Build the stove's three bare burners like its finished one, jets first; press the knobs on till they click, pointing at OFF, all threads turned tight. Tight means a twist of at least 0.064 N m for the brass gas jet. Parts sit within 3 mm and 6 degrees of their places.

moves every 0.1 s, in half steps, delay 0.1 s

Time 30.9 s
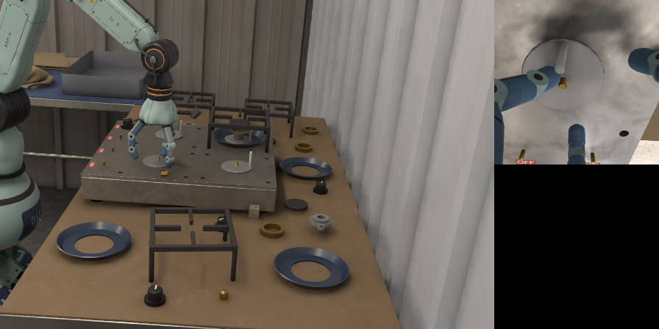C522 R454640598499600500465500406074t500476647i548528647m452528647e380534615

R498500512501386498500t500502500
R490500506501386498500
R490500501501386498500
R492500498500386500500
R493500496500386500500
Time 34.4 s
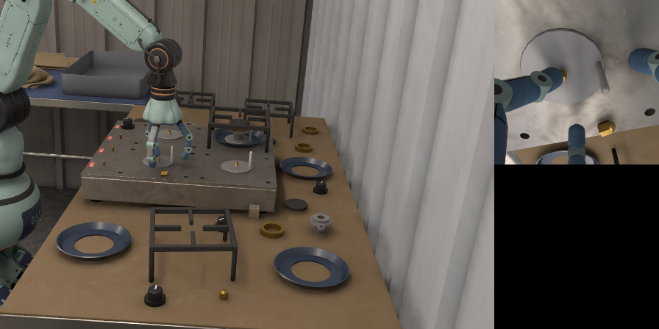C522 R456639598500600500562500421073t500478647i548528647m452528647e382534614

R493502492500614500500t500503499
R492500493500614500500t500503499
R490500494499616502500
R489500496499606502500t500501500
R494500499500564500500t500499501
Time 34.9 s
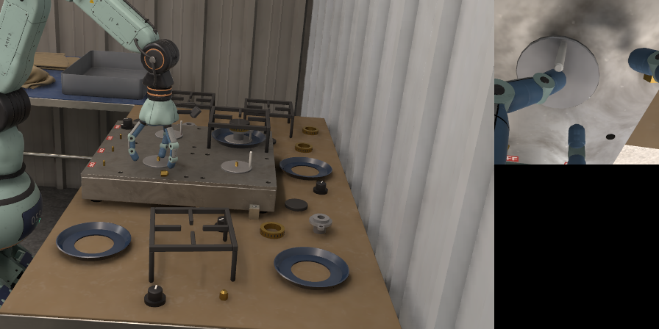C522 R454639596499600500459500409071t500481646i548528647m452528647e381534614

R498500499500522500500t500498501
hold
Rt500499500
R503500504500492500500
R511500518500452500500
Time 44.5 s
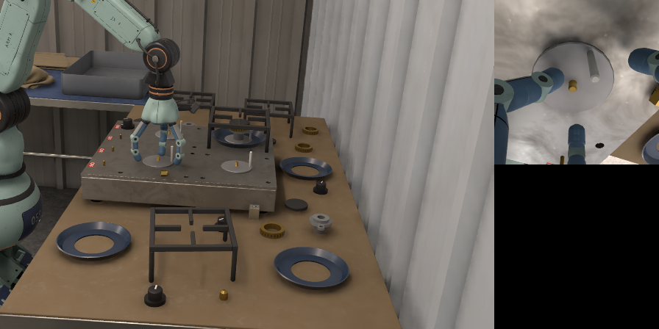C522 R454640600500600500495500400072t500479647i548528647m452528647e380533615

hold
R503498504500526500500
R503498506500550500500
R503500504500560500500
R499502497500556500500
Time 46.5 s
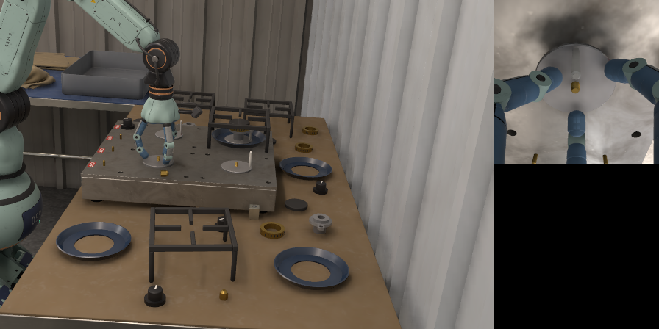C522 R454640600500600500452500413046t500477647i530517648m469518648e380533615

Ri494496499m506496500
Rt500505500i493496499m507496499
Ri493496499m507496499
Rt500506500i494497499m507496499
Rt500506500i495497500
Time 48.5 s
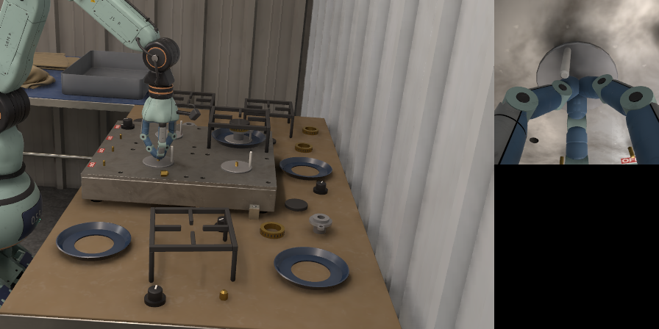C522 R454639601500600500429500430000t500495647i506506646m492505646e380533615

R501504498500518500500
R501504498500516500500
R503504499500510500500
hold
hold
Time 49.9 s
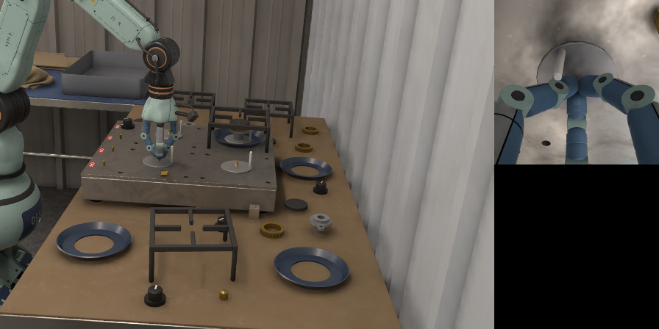C522 R454639601500600500420500440004t500491646i508506646m491506645e380533615

hold
Ri504502500
hold
hold
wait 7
R500502500500450500500
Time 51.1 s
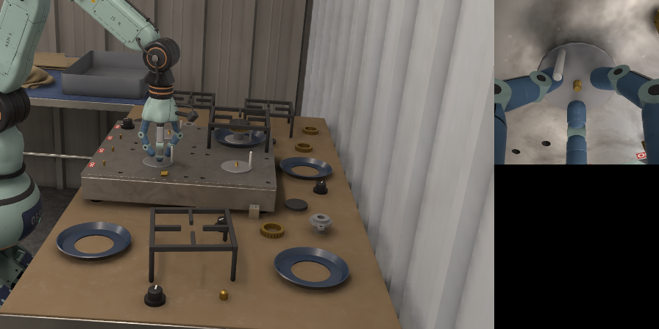C522 R454639601500600500420500440028t500478646i519511647m481511646e380533615

R500504500500402500500
R500502500500386500500
R500500500500394500500
R500500500500434500500
R500500500500476500500
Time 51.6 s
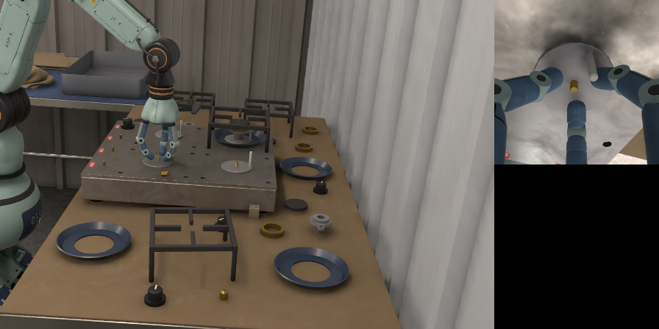C522 R454640601500600500486500401028t500478646i519511647m481511646e380534615

hold
hold
Rt500505500i496497500m504498500
hold
Rt500505500i496497500m504498500
Rt500505500i495498500m504498500
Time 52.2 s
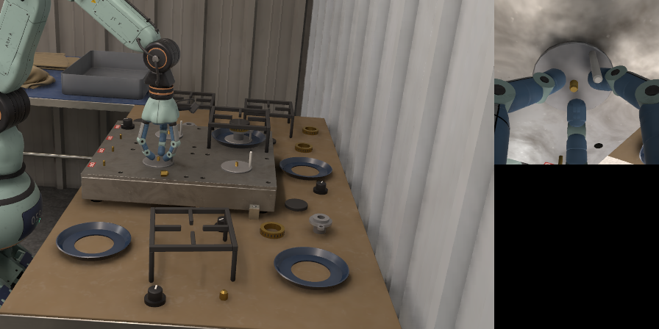C522 R454640601500600500496500400022t500482647i516509647m483510647e380534615

Rt500505500i495498500m504498500
Rt500505500i495497500m504498500
Rt500505500i495497500m504497500
Rt500505500i495497500m504497500
Rt500505500i495497500m504497500
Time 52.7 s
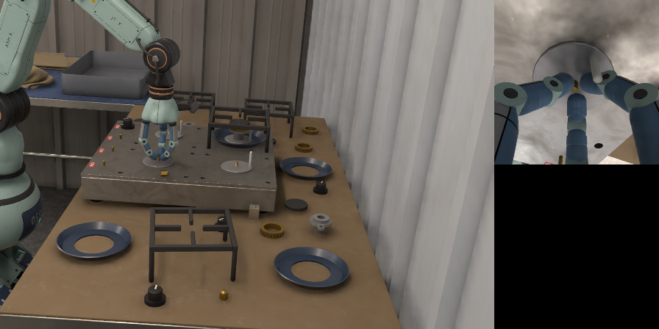C522 R454640601500600500496500400007t500489647i510506647m489507647e380534615

Rt500501500m501500500
Rt500505496i493496495m507496495
hold
Rt500507497i493496496m508495496
Rm506496498
hold
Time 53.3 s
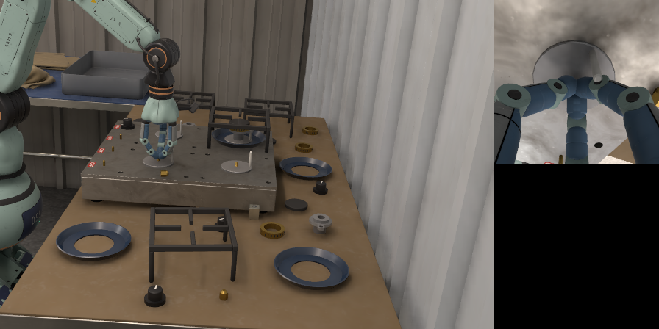C522 R454640600500600500496500400000t500493646i505504646m493504645e380533615

Rm506496497
hold
R502504501500508500500
R502504501500516500500
R502502501500518500500
R502502501501518498500
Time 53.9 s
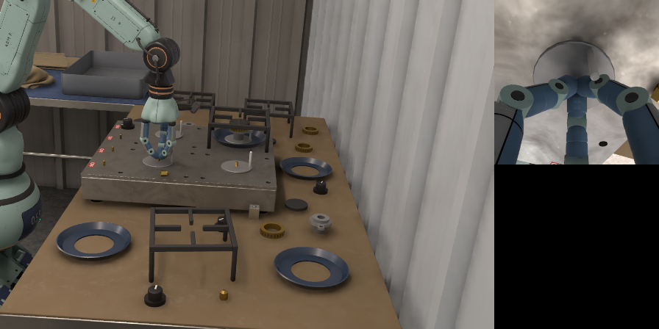C522 R454639600500600499489499401000t500493646i505504647m493504646e380534615

R502504501501518498500
R502504501500518500500t500507497i492494495m508495496
R502504501500520500500i491494494m509494495
R501504503500520500500t500508496i490493493m510494494
R501504503500518500500t500509495i489492492m511493493
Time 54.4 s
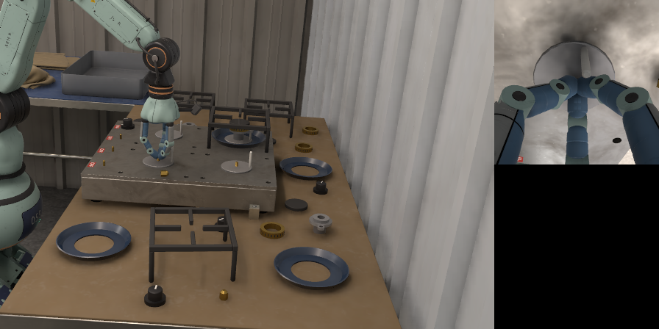C522 R454639600500600500471500404000t500494646i505504647m493505646e380533615

R502504501500518500500i488492492m512492493
R502504501500518500500t500510494i487491491m512491492
R502502501500518500500t500511494i486490490m513491491
R503502502500520500500i485490489m514490490
R503504502500520500500t500512493i484489488m515490489
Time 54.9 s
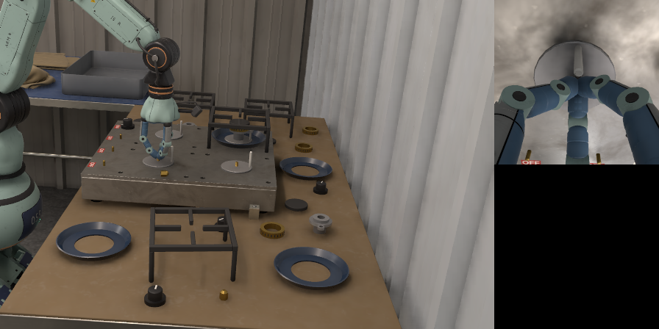C522 R454639600500600500456499410000t500494646i505504646m493505646e380533615

R503504502501518498500t500513492i483488487m517489488
R503502502501518498500t500514492i482488487m517488488
R503502502500518500500i481487486m518487487
R503504502500520500500t500515491i480487485m519487486
R503504502500520500500t500516490i479486483m520487485
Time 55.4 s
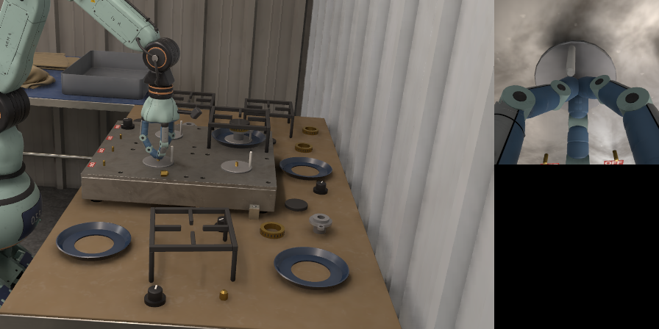C522 R454639600499600500441499419000t500495646i505505646m494506646e380533615

R504504500500518500500i478485483m521486484
R504504500501518498500t500517489i477485481m522485483
R503504502501520498500m523485482
R503504502500520500500t500518488i476484479m523484481
R504504500500518500500t500519487i475483478m524484480
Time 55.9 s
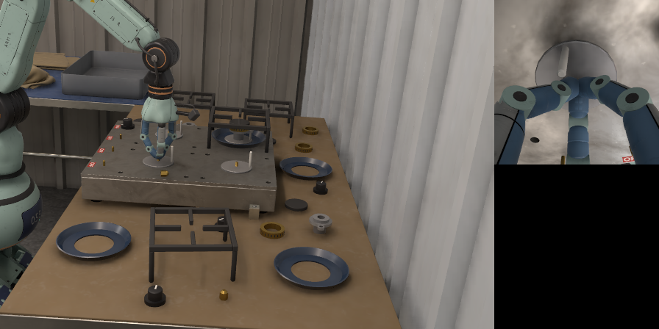C522 R454639600500600500427500431000t500495645i505505646m494506645e380533615

R504504500500518500500i474483478m525483480
R504504500500518500500t500520486i473483476m526483478
Ri473482475m526483477
R504504500499504497500t500521485i472482474m527482476
Rt500522484i471481473m528482475
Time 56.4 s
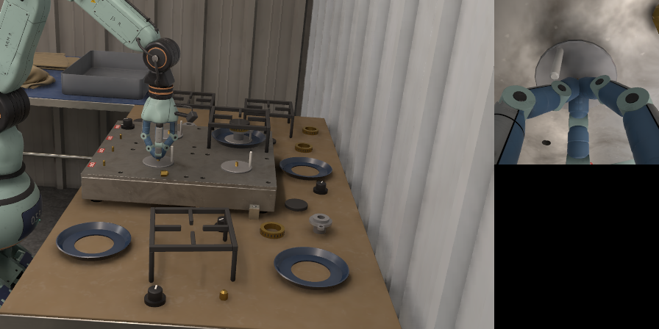C522 R454639600499600500419499441000t500496645i504505646m494506645e381534615

Rt500523484i470481472m529481474
R502500501500500500500t500523483i470480471m529481473
Rt500524483i469480470m530480472
R503502499t500524482i468479469m531481471
Rt500525481i468479467m531480470
R500500500500500500500t500526481i467479467m532480469
Rt500526480i467479465m533480468
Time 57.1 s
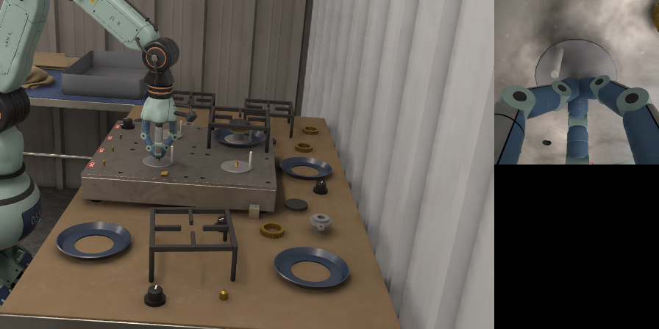C522 R454639600499600500419500442000t500496645i504505646m494505645e380533615

Rt500527479i466479464m533480467
Rt500526479
Ri467480464m532480466
Rt500520482i471483470m527482472
Rt500503493i489493488m510491489
Rt500485501i510506500m490503500
Rt500480503i517511503m483508503
Rt500484503
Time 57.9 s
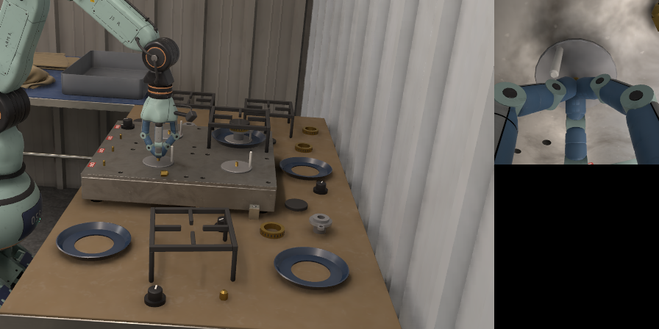C522 R454639600499600500419500442000t500491643i506504643m493503643e380533615

Ri510506502m491505502
Rt500499501i503501501
Rm500501500
Rt500502500
Ri499499500m501500501
Rm501500500
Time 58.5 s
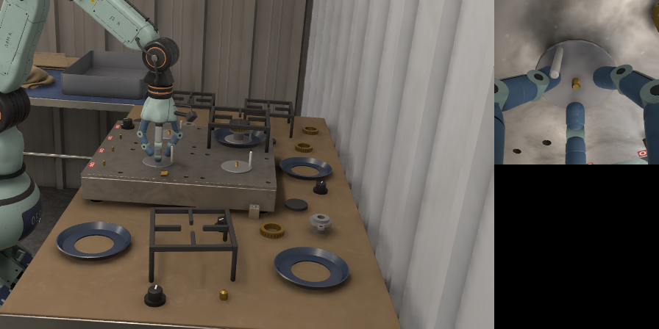C522 R454639600499600500419500442031t500477646i520513647m479511647e380533615

Rt500501500i499499499m502500500
hold
hold
Ri500499500m501500500
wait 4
R503502499500466500500
R504504500501432498500
R503502502501422498500
R502500501500420500500
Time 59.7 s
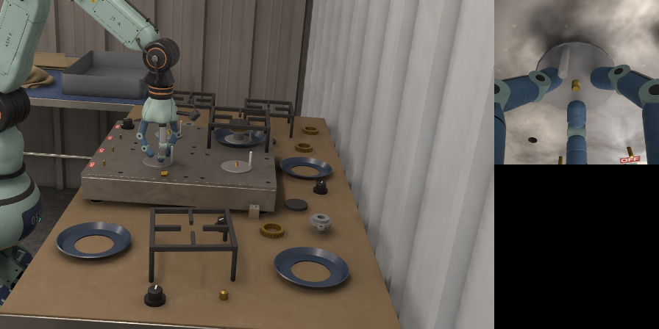C522 R454640600500600500436500423029t500477646i519511647m481511647e380533615

R500500500500422500500
R500502500500428500500
R500500500500456500500
R500500500500486500500
R500500500500498500500
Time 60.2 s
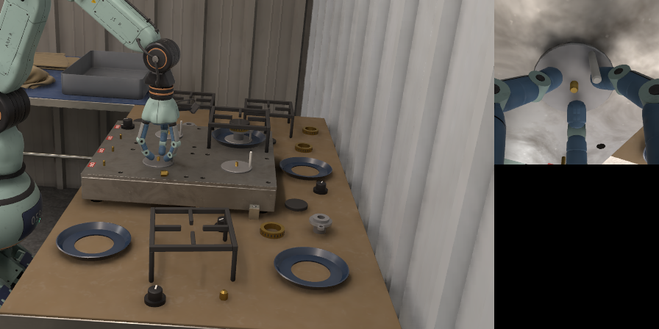C522 R454640601500600500495500400029t500477646i519511647m481511647e381534615

hold
Rt500502500i510506500m490506500
Ri515509502m485509502
Ri515509502m485509502
Ri516509500m484509500
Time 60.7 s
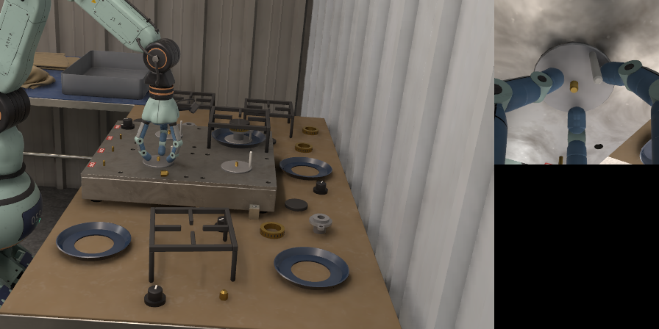C522 R454640601500600500496500400039t500479646i527516647m473516647e381534615

Ri514508499m486508499
Ri513507498m487507498
hold
hold
hold
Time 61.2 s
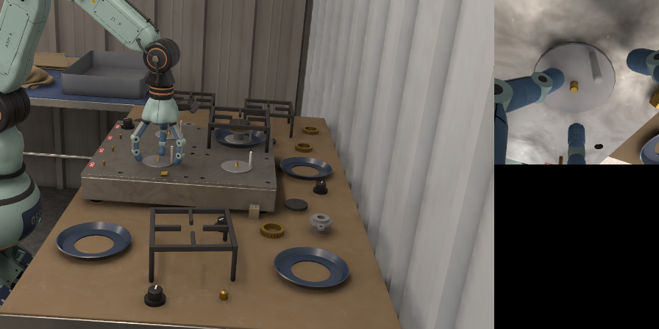C522 R454640601500600500496500400071t500479646i548527647m452527647e381534615

hold
R496498503500456500500
R494498506500414500500
R494498503500398500500
R495500497500398500500
R497500494500400500500
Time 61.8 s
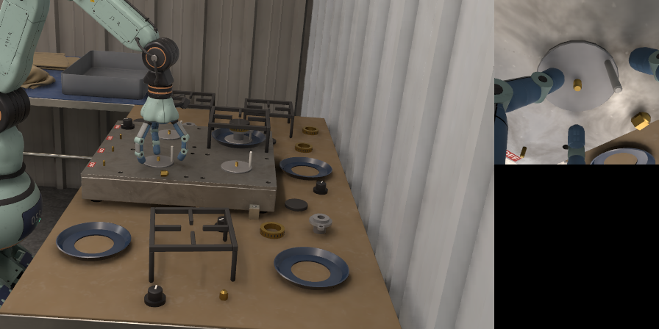C522 R453639601500600500547500412073t500479646i549528646m451528646e379533615

R498500492500398500500
R500500491500398500500
R505500491500398500500
R507500492500398500500
R507500495500398500500
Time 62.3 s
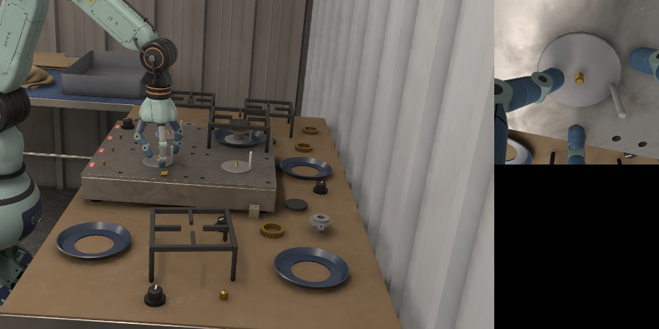C522 R453639599500600500599500489073t500479646i549528646m451528646e379533615

R508500498500398500500
R510500499500398500500
R511500501500398500500
R510500506500406500500
R510500519500440500500
